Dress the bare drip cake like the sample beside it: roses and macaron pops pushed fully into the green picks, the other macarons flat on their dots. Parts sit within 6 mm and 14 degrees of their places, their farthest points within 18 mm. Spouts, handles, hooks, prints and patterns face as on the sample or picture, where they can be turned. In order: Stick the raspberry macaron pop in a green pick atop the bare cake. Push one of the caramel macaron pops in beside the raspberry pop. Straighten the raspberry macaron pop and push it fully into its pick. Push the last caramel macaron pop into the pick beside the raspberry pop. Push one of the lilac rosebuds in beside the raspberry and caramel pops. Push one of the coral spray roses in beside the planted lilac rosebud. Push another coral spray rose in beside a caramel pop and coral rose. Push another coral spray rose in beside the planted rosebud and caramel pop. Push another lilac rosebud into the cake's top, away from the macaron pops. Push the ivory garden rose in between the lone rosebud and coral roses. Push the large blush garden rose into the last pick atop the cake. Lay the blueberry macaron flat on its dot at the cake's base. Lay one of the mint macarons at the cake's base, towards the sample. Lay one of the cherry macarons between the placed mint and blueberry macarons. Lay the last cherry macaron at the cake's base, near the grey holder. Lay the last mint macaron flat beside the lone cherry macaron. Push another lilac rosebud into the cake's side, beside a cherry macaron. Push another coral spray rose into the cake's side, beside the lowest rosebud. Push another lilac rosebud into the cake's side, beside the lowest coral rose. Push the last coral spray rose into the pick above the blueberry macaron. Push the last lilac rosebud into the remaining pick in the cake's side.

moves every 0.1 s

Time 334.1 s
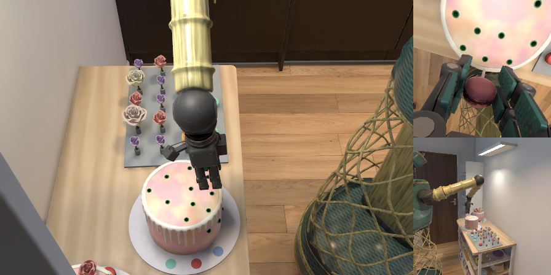C553 R505732393512599500498500600039e501613497

hold
hold
hold
R495502503495500499500
R491504505491501497500
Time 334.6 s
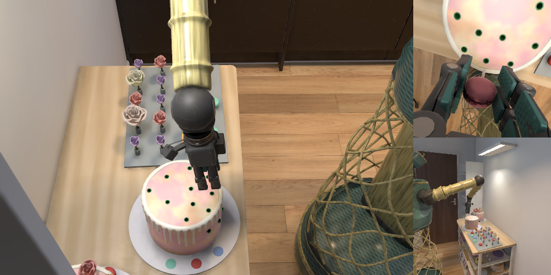C553 R505733393513599497498503600039e501614499

R493508506493501498500
R497511503
R501513498
R502513497e497508497
R501512500
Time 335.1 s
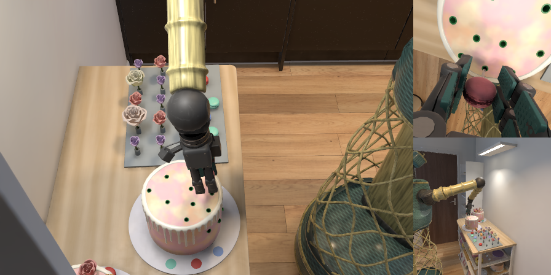C553 R503739394514599491499509600039e499619503

R500510502
R500508500
R500506499
R501503499
hold
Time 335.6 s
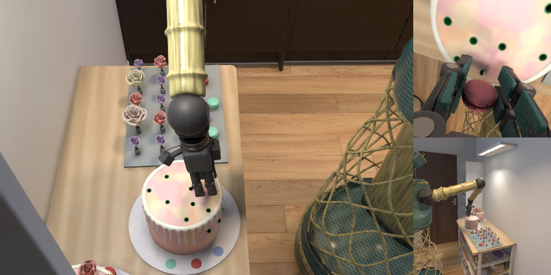C553 R503743394514599491499509600039e499621502

hold
hold
hold
hold
R501500500500500500506
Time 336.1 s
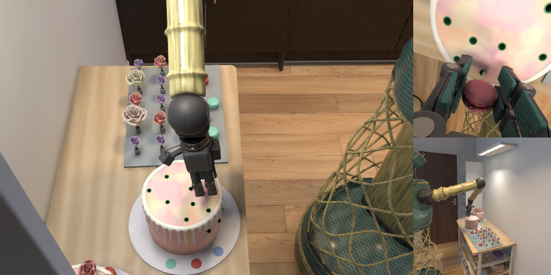C553 R503743394514599491499509600039e499621502

hold
hold
hold
R500494499501500501500
R500482499503500504500
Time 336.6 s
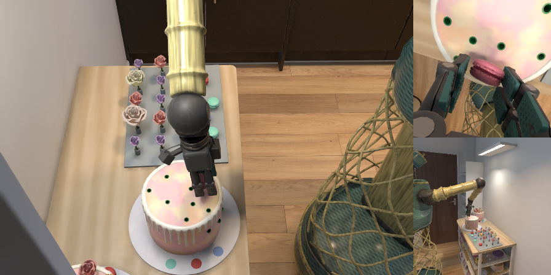C553 R503742395514599492499509600045e499621502

R504474499504500507500
R512474498506500510500e509469486
R515481499506500510500
R509490499
hold
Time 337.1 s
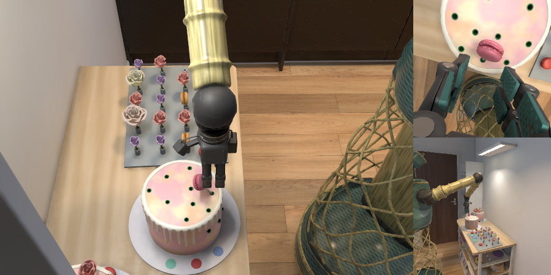C553 R507731394500600500498500600045e503608496

hold
R500501500500500500463
hold
hold
hold
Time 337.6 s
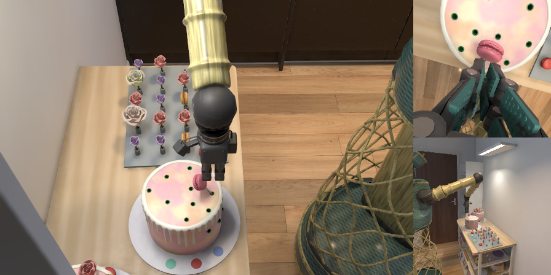C553 R507732394500600500498500600005e503608496

hold
hold
R501503500
R501511499
R500518499
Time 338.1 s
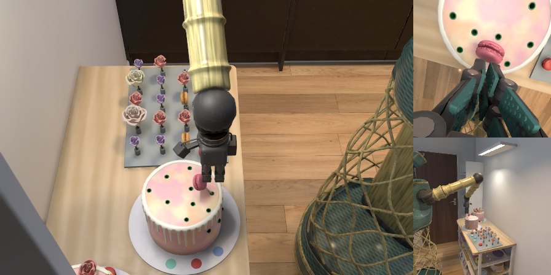C553 R507735394500600500498500600005e502608495

R500521500
R500520500e495512494
R501514500
R501508500
hold
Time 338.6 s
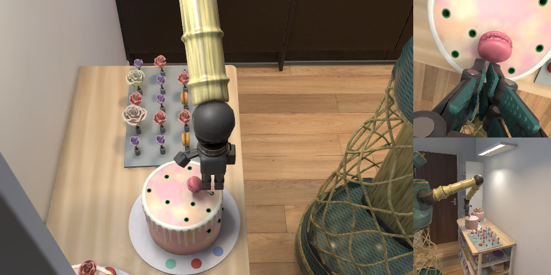C553 R507743394500600500498500600005e501613492

hold
R500500500
hold
R500497500501500500511
R500490499
R501483500500501500500
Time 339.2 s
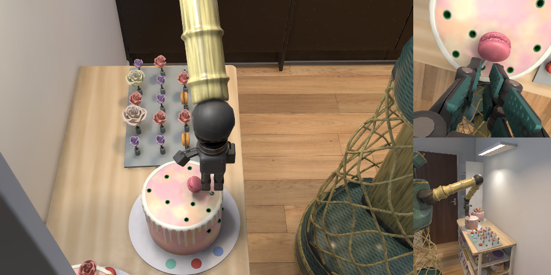C553 R507740394500600500498500600016e501612491

R501478504499504500500
R499479511499508499518
R496487522499512498500e504498531
R493496532499516498500e504503538
R492504539499518498500e505505541
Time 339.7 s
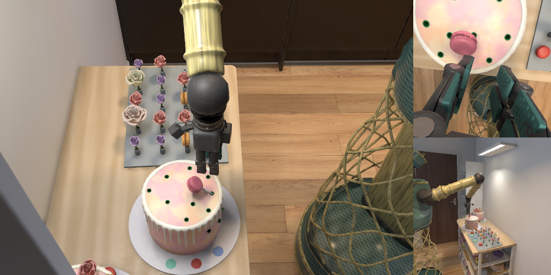C553 R505733406502600498520502598034e504609505

R492508541500518498500e506506542
R492510541500517498500e506510542
R492512541499517498500e508512543
R492513543499518497500e510513544
R492513543500518497500e511515544
